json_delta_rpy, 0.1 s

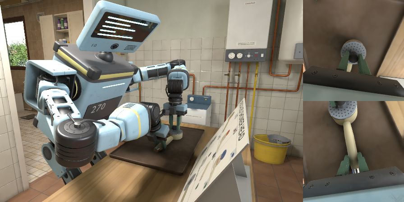R 415 -4 826, 5 48 -87, 99 -11 0, 24. L 431 143 866, 1 0 -100, 100 -7 1, 26. Base. Camera 713 -724 1197, -42 88 -21, 90 43 0

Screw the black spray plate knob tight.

{"right": {"grip": 0.00}, "left": {"position": {"x": -0.2, "y": -0.3, "z": 0.3}, "rotation": {"roll": 0.1, "pitch": 0.0, "yaw": -12.0}, "grip": 0.19}}
